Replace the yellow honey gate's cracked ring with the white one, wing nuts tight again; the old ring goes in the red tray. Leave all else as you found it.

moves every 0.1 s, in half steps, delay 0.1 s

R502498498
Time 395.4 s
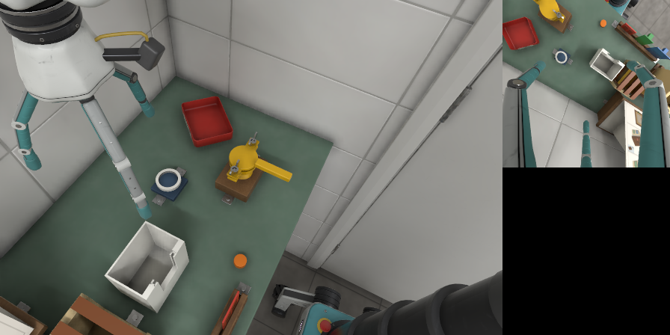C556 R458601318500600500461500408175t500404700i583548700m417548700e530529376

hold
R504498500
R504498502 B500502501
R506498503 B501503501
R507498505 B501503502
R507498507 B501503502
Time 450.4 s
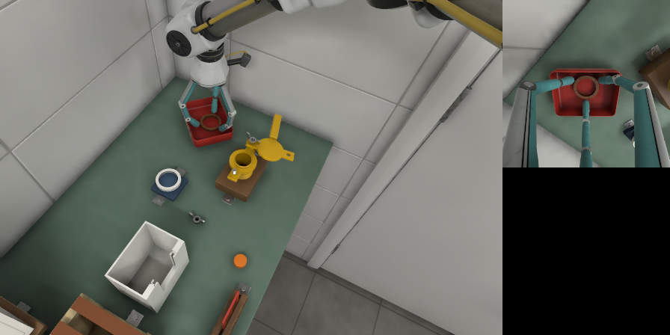C556 R486667395500600500483500401058t500465699i530518699m469517699e538537341

R501412492500494500500
R496380482500490500500
R485366457500486500500
R473376427500482500500
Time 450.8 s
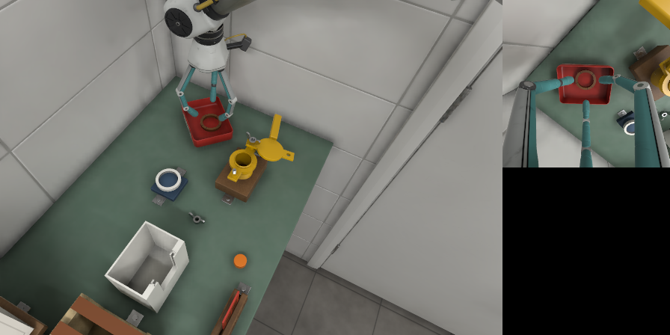C556 R486654394500600500487500401058t500465699i531518699m469518699e544530342

R457408392500480500500
R446442363500480498500
R438470344500480498500
R435490338500480500500
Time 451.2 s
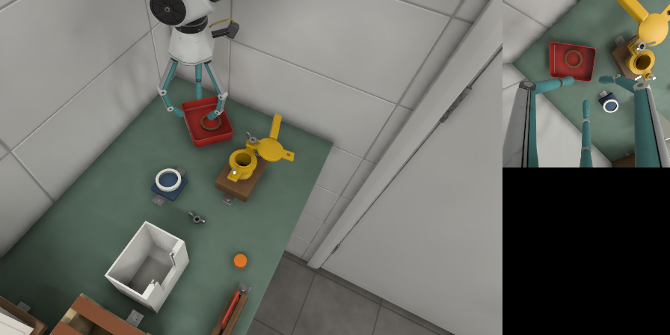C556 R479640378500600500497500400058t500465699i531518699m469518699e551520343

R440514348498480500500
R446534365498482500500
R460556398498484500500
R474566431498486500500
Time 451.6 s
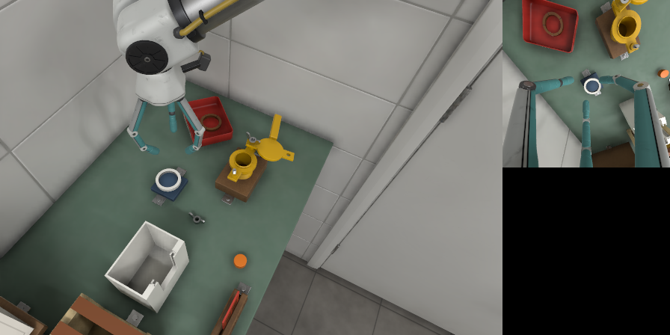C556 R469643355501600500508500400058t500465699i531518699m469518699e549523343

R487562459
R496546480500492502500
R501528490
hold
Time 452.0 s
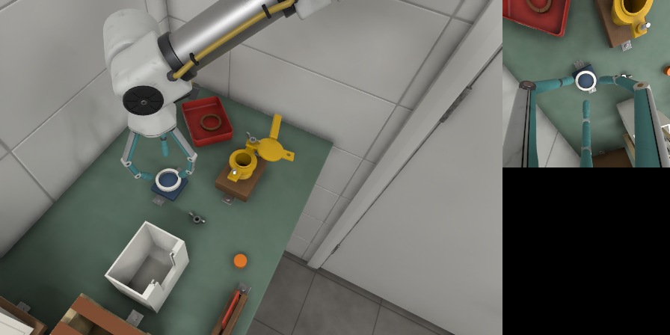C556 R466652348501600500513500401058t500465699i531518699m469518699e544529342

hold
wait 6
R502496500
hold
hold
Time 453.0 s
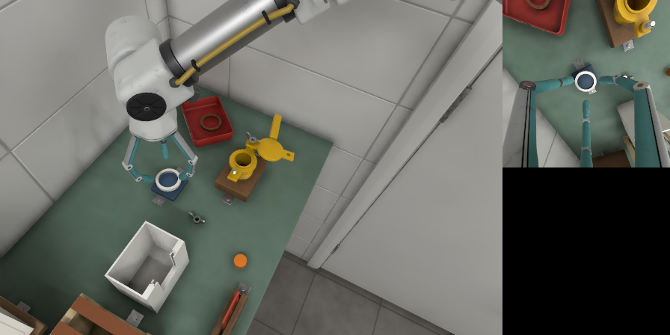C556 R466653348500600500514500401058t500465699i531518699m469518699e544530342

hold
R502512500t500496500i503501500m497502500
R502526500t500494500i505503500m495503500e484512498
R502540500
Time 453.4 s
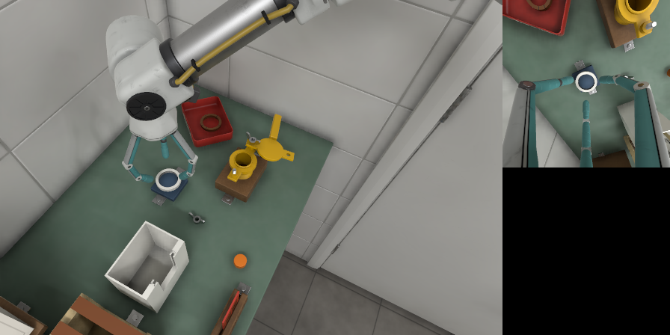C556 R466654349500600500514500401062t500462699i532519699m468518699e543530342

R500542498
R502538498
R502528498
R502516498
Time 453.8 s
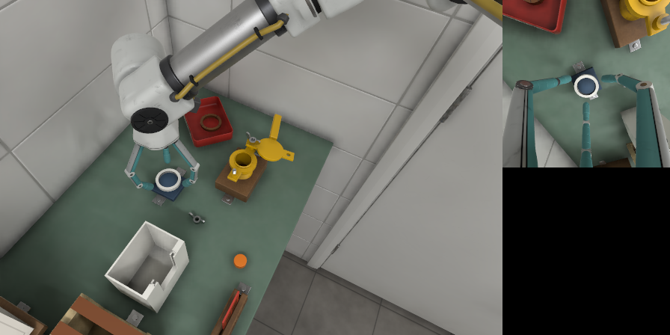C556 R466661349500600500514500401069t500459699i536521699m464520699e541533342

hold
hold
hold
hold
Rt500504500i496497500m504498500
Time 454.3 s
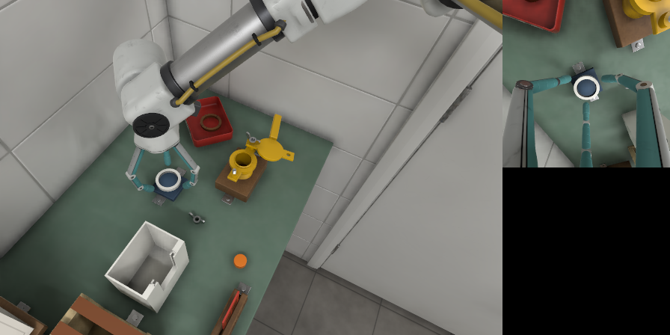C556 R466663349500600500514500401069t500459699i536521699m464520699e540534342

hold
Rt500504500m504498500
Rt500504500i496498500m504498500
Rt500504500i496498500m504498500
Rt500504500i496498500m504498500
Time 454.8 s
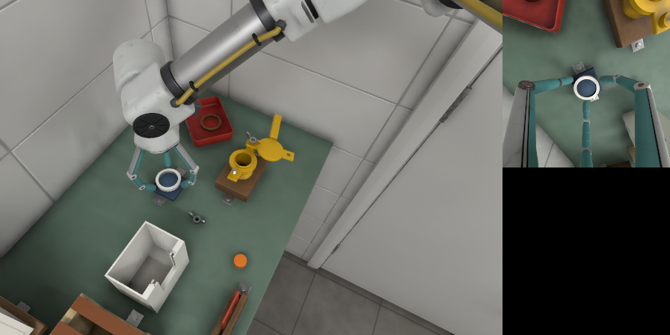C556 R466663349500600500514500401060t500464699i531518699m469518699e540534342

Rt500504500i496498500m504498500
Rt500504500i496498500m504498500
Rt500504500i496498500m504498500
Rt500502500m504498499
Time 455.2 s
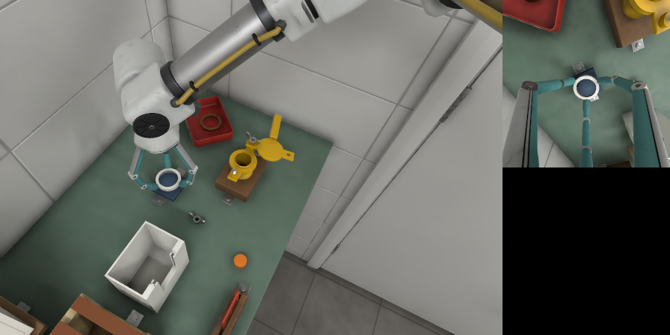C556 R466663349500600500514500401051t500468699i527516699m472516700e540534342

Rt500506499i492495498m509495498
Rt500510497i486492496m514492496
R502492498i486492496m514492496
R502482498
R502472498
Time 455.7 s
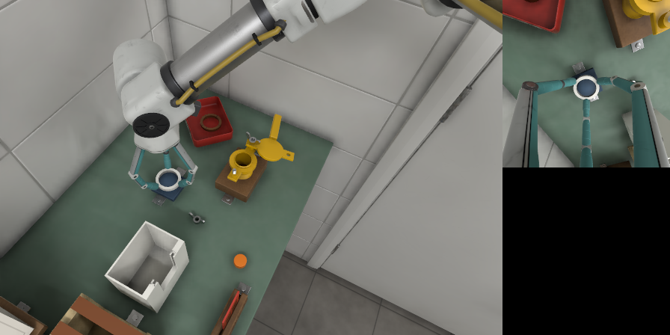C556 R466663349500600500514500401048t500470699i526516699m474515699e540534342

R504468496
R502472496i487492496
hold
hold
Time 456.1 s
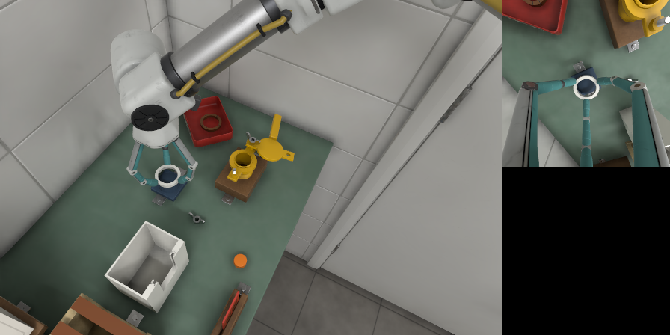C556 R466659349500600500514500401048t500470698i526515699m474515699e541532342

R502494498
hold
hold
R504480498
R506460497
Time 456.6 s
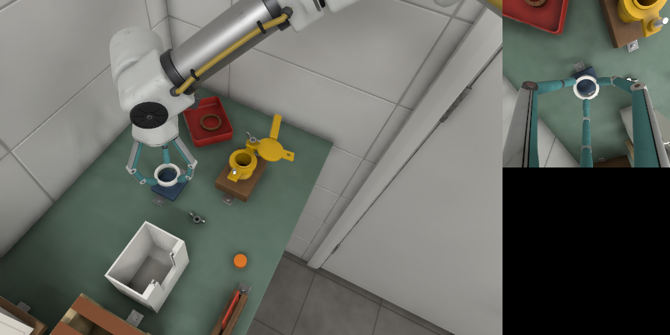C556 R466658349500600500514500401048t500470698i526515699m474515699e542531342

R516428500
R534406502
R565402509
R596414513
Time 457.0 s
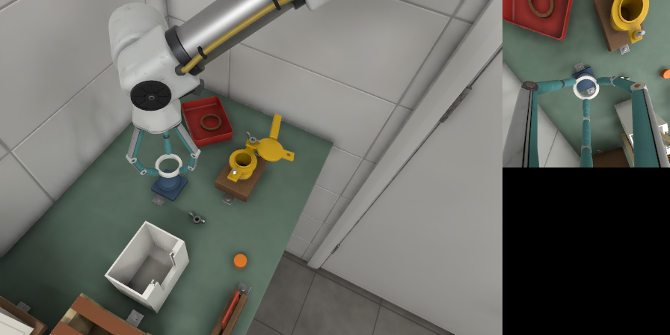C556 R469647349500600500514500401048t500470698i526515699m474515699e546526343

R625442518
R639468522e591418487
R639488522e581432485
R627498520
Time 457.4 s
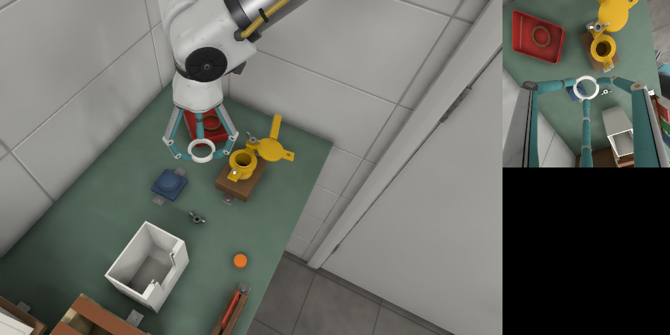C556 R487639352500600500514501401048t500470698i526515699m474515699e560512342

R604508514
R582518509
R553532504
R529542503
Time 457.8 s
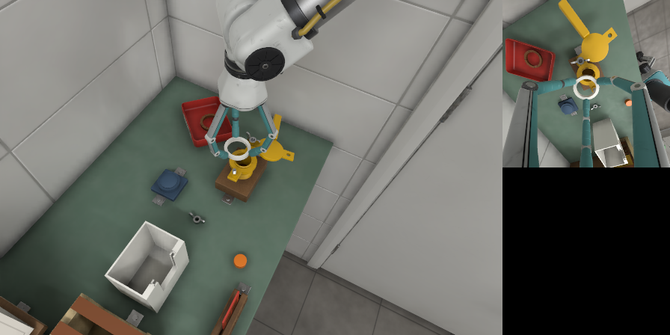C556 R504640355500600500514500401048t500470698i526515699m474515699e569504340

R512544499
R504538498
R502522498
hold
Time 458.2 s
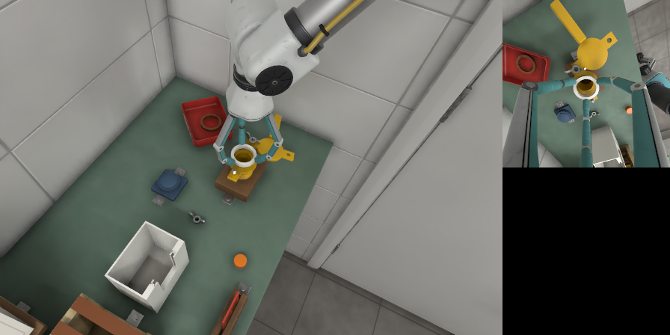C556 R506647355500600500514500401048t500470698i526515699m474515699e568506340

hold
hold
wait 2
R502502500
R502506502
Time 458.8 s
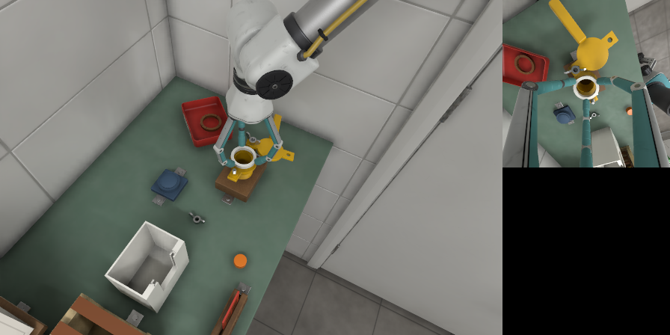C556 R506648355500600500514500401048t500470698i526515699m474515699e567507341

R502508502
R502510502
R502510500
R502510498
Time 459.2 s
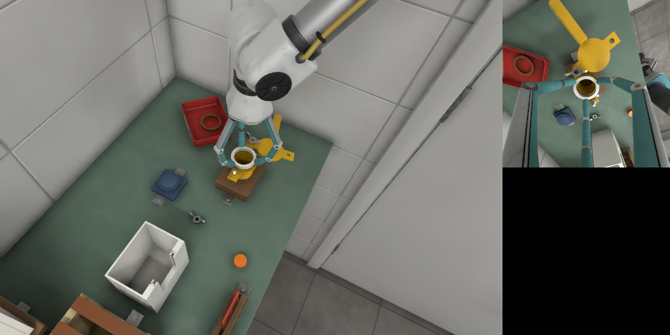C556 R506650356500600500514500401048t500470698i526515699m474515699e566507341

R500508496
hold
hold
hold
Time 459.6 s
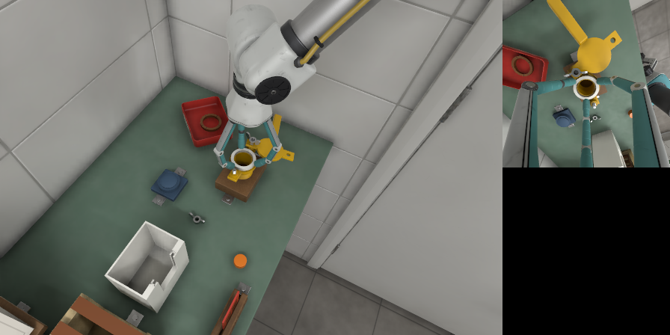C556 R506651356500600500514500401048t500470698i526515699m474515699e566508341

hold
hold
R502500498
R500500496
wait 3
R502500498t500505500i493496499m507496499
Rt500501500i499500500m500500501
Rt500499500i501501500m499501500
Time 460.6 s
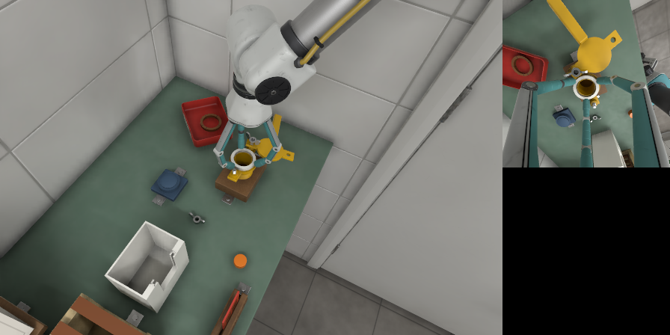C556 R506651356500600500514500401048t500469699i527515699m474515699e565509341

Rt500499500i501501500m498501500
Rt500498500i501501500m498501500
Rt500497500i502501500m497502501
Rt500494500i505503500m493504501
Rt500496500m491505501
Rt500497500m490505501
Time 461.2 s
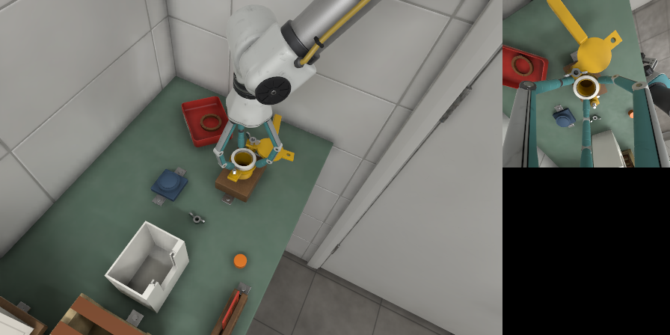C556 R506651356500600500514500401055t500464699i530517699m473516699e565508341

Ri501501500m492504501
R500488496m499500500
R499468494m503499500
R501446492
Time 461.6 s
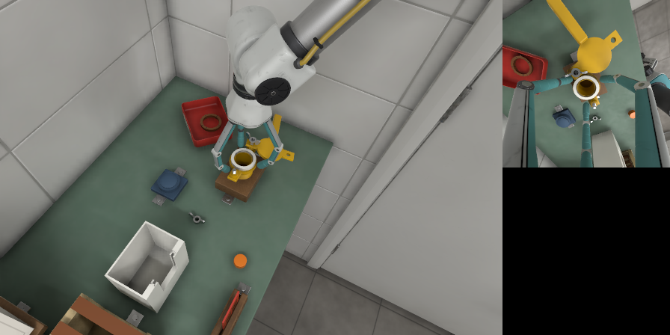C556 R506652356500600500514500401066t500462699i533519699m463521700e565509341

R505432493m502499500
R526434499500496500500t500500501
R557448507500490500500
R594468515500486500500e548454478
